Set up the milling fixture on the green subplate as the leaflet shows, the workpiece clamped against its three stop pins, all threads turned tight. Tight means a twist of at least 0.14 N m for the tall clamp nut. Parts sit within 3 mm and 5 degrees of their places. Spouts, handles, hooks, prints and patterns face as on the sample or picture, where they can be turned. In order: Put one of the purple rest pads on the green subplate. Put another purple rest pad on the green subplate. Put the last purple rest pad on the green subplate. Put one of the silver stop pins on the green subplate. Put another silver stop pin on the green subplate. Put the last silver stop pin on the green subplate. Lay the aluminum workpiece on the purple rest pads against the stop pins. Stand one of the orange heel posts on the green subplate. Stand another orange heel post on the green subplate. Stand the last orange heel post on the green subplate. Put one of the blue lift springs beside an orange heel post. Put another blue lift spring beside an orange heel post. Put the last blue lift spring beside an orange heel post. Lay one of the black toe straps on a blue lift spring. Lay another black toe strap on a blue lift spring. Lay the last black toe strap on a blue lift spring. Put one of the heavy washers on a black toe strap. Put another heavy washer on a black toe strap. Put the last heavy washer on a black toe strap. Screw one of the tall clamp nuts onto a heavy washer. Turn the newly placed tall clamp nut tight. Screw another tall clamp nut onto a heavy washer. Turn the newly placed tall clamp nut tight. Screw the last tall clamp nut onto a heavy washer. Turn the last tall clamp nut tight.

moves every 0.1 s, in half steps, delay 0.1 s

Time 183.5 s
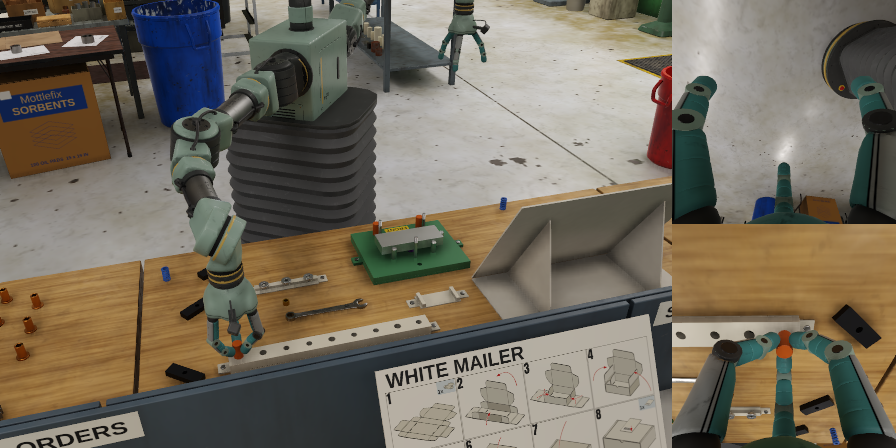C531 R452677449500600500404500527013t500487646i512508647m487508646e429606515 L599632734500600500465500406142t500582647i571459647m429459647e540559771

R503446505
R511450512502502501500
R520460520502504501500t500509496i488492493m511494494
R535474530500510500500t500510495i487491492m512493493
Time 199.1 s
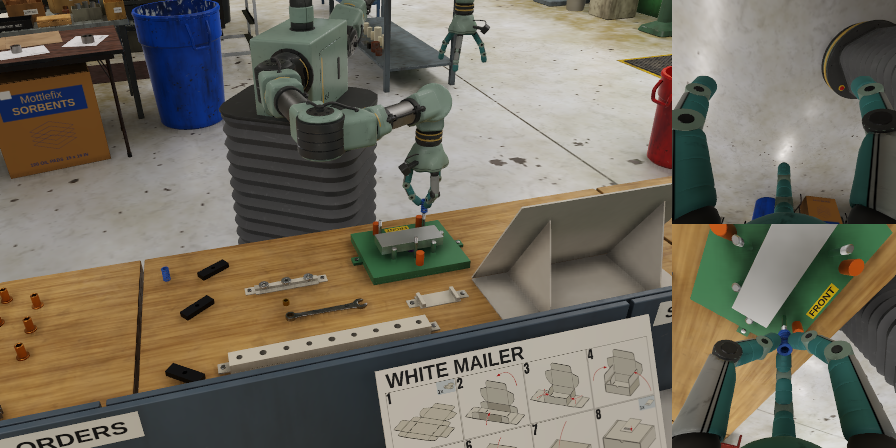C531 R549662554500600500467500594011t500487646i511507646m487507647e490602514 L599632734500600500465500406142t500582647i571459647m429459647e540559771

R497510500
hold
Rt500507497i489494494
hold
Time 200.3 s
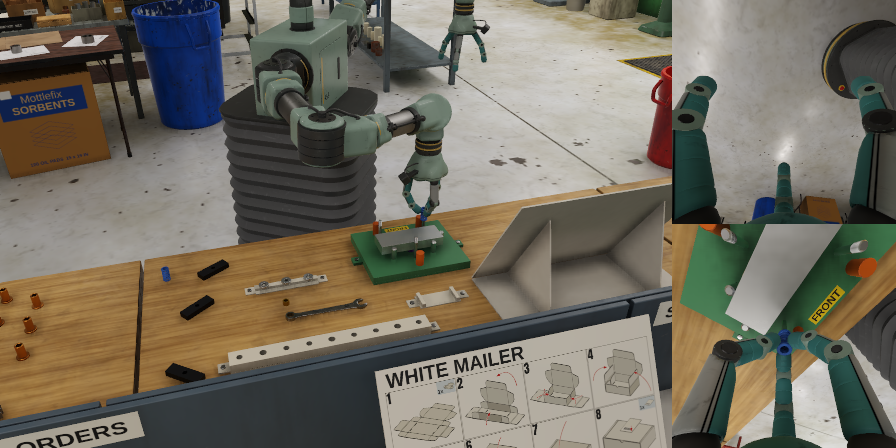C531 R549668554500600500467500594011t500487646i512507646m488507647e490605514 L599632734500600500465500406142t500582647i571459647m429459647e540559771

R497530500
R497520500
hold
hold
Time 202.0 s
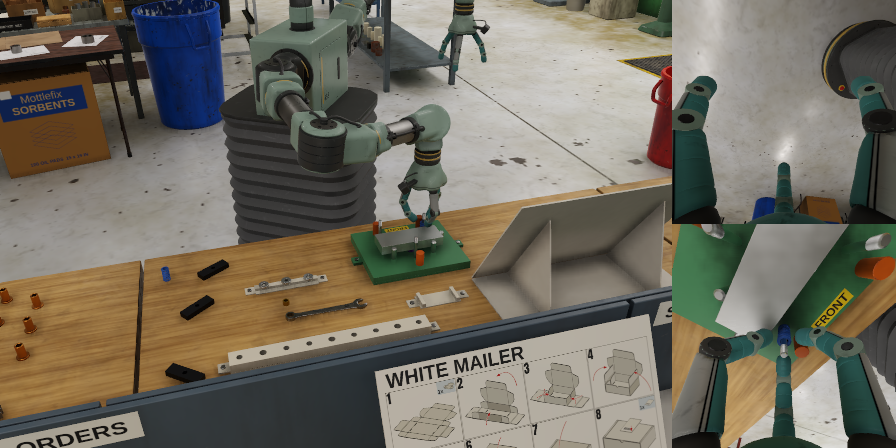C531 R549674554500600500467500594029t500477646i520511647m481511647e490608515 L599632735500600500465500406142t500582647i571459647m429459647e540559771

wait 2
R498498499
R498486499
R498470499t500499501
R497446500t500501500
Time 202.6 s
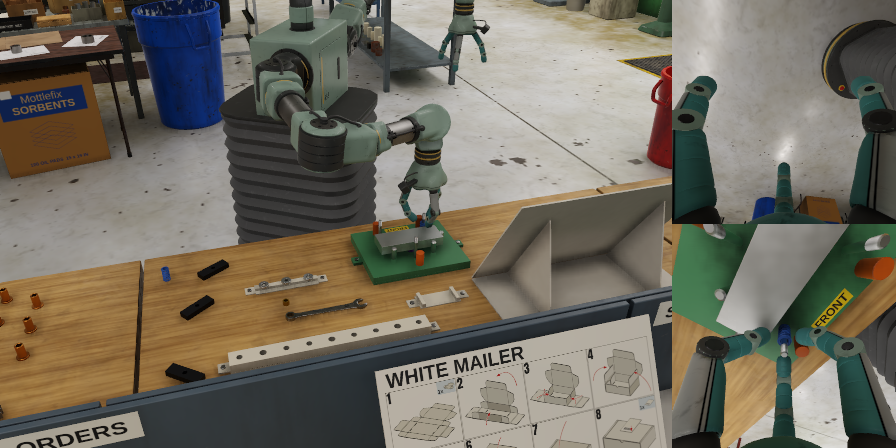C531 R549673554500600500467500594032t500475647i520511647m480511647e490608515 L599632734500600500465500406142t500582647i571459647m429459647e540559771

R497432500t500502500
R497432500
R497444500
R497466500t500501500
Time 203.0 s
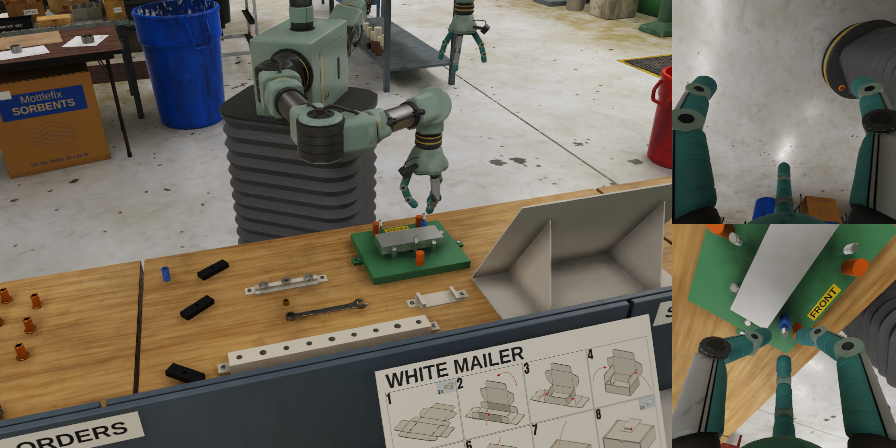C531 R549663554500600500467500594031t500476647i520511647m480511647e490603514 L599632734500600500465500406142t500582647i571459647m429459647e540559771

hold
R498494499
hold
hold
hold
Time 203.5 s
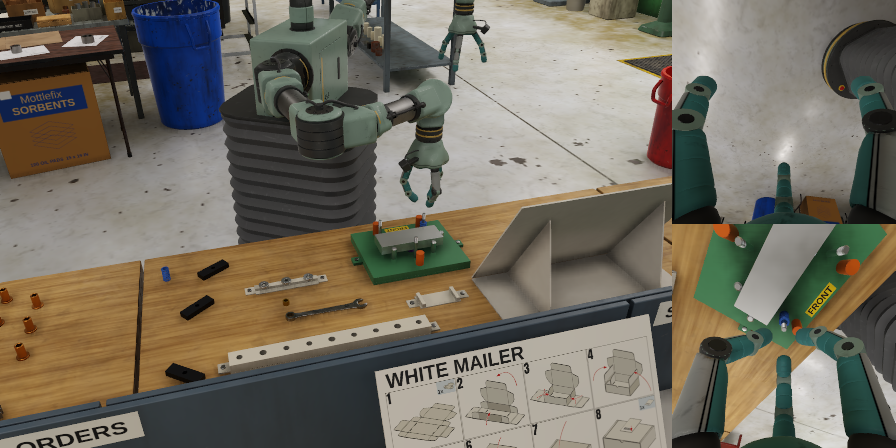C531 R549660554500600500467500594030t500477647i520511647m480511647e490601514 L599632734500600500465500406142t500582647i571459647m429459647e540559771

B501496498
B506484491
B511468481
B515456474
B515453472
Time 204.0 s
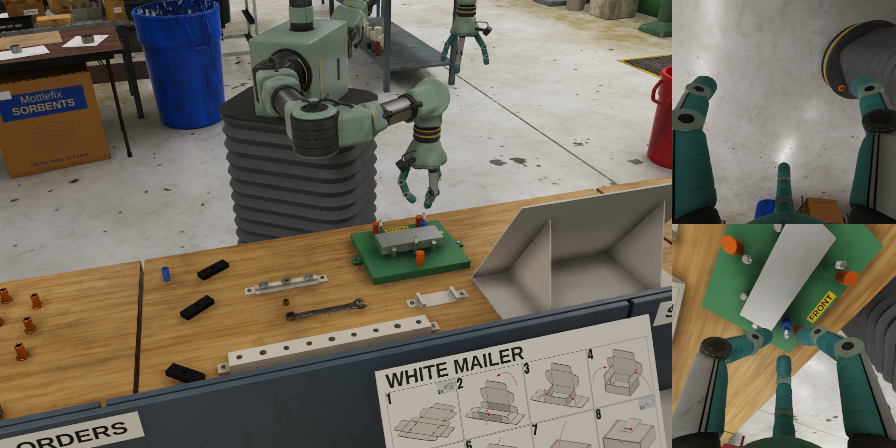C531 R547659550500600499468501595030t500477647i520511647m480512647e486601508 L600632731500600499464499407142t500582647i571459647m429459647e543559763

B514459476
B510473484
hold
hold
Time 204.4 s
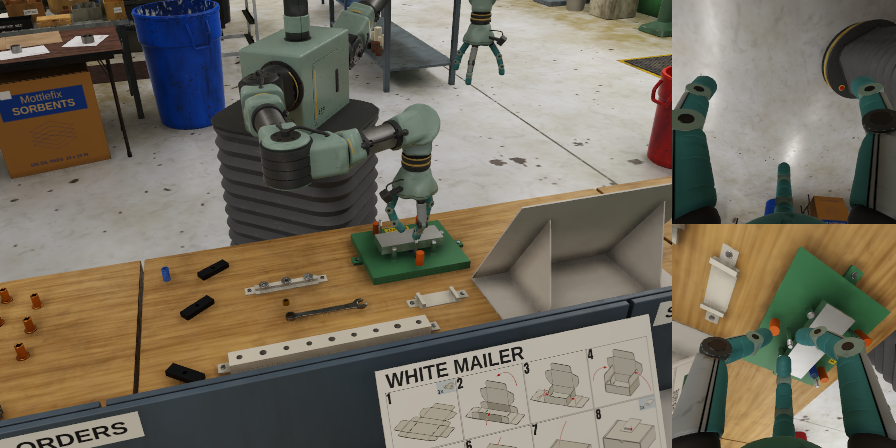C531 R538661520500600502476498597030t500477647i520511647m480512647e476601490 L604631695500600502457501410142t500582647i571459647m429459647e549559740

hold
hold
hold
hold
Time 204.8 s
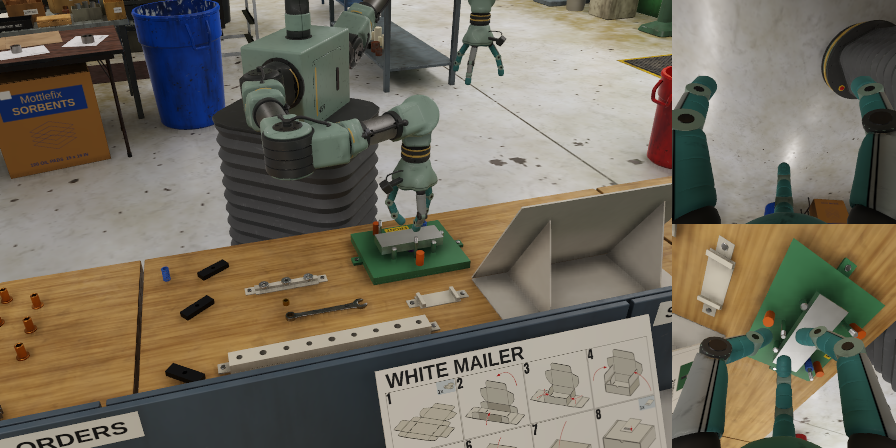C531 R538659526500600499475501597030t500477647i520511647m480512647e476601490 L605633701500600499457499410142t500582647i571459647m429459647e549560741

hold
hold
hold
hold
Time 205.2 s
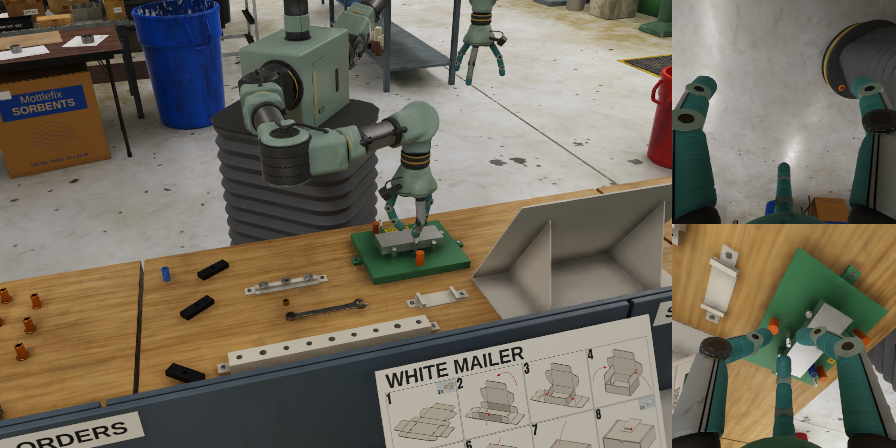C531 R538660522500600501476499597030t500477647i520511647m480512647e476601490 L605631698500600500457500410142t500582647i571459647m429459647e549559740

hold
hold
R495494496
R492490494
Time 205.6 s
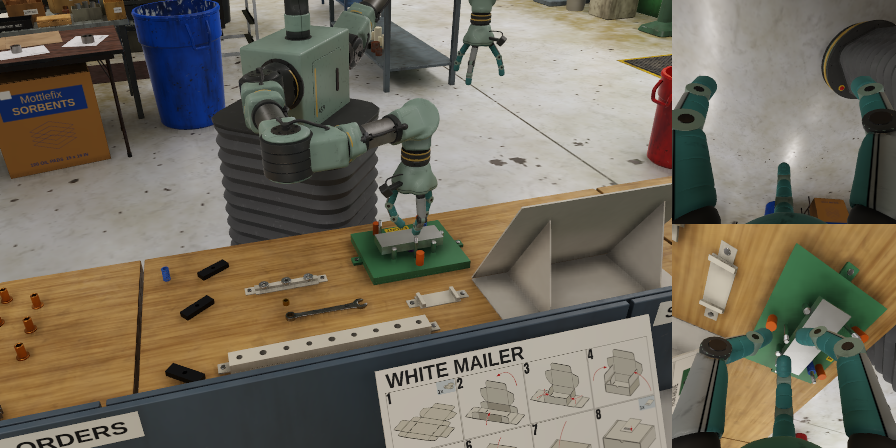C531 R538660524500600500476500597030t500477647i520511647m480512647e476601490 L605632699500600500457500410142t500582647i571459647m429459647e549559740

R486490486
R478496473498502499500
R461502453498504499500
R448506432496506499500
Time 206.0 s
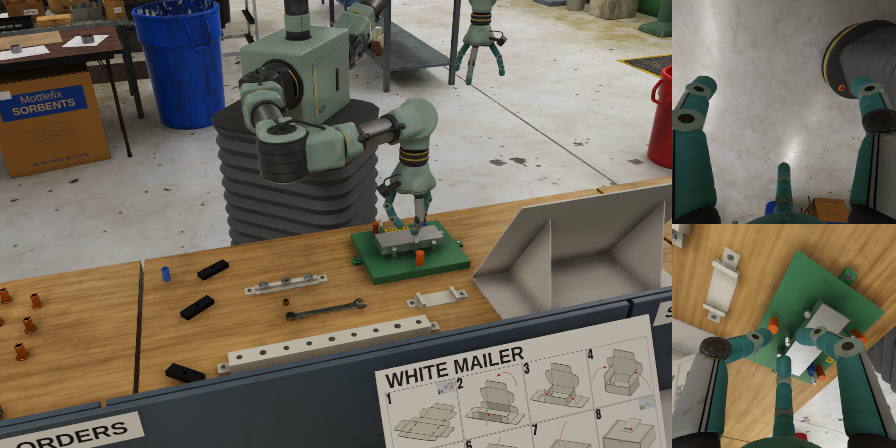C531 R537659521500600500476500597030t500477647i520511647m480512647e473601489 L605632699500600500457500410142t500582647i571459647m429459647e549559740

R432508413496506499500
R422510400496506499500
R418510393496506499500
R416510392496508499500
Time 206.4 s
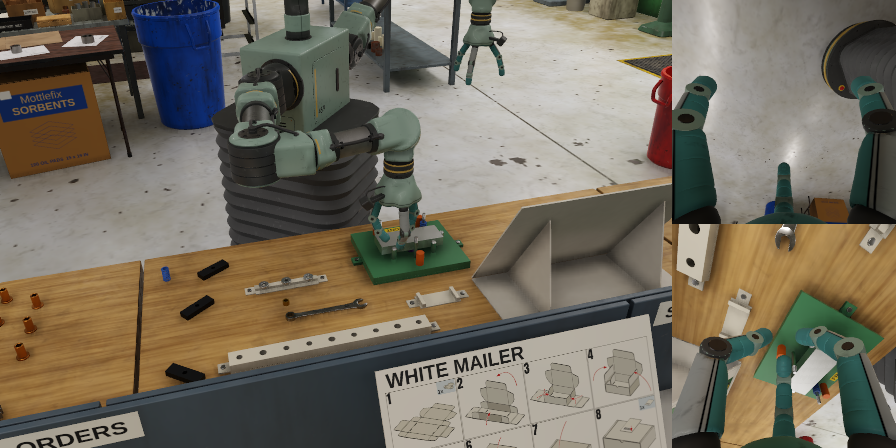C531 R527660508501600498479502598030t500477647i520511647m480512647e459601487 L605632699500600500457500410142t500582647i571459647m429459647e549559740

R416510392494508498500
R416510392494508498500
R416510392494508498500
R418510393494508500500
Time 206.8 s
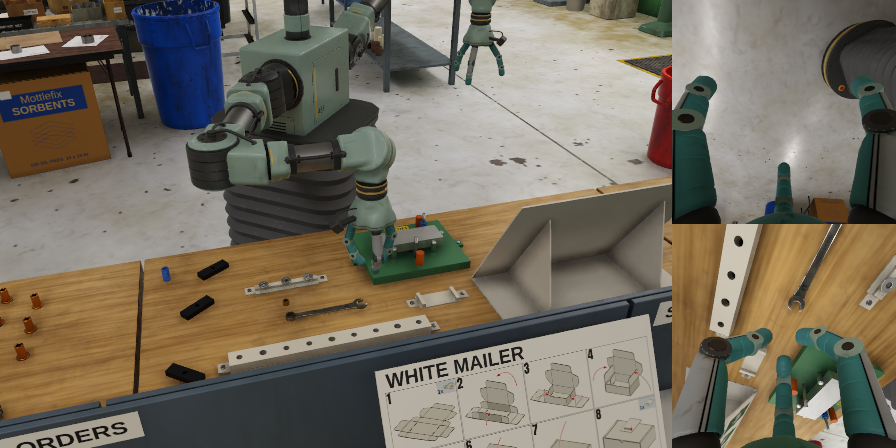C531 R515662492502600496483505598030t500477647i520511647m480512647e442603488 L605632699500600500457500410142t500582647i571459647m429459647e549559740

R418510393494508500500
R418510393493506499500
R418510393494506498500
R418510393494508498500
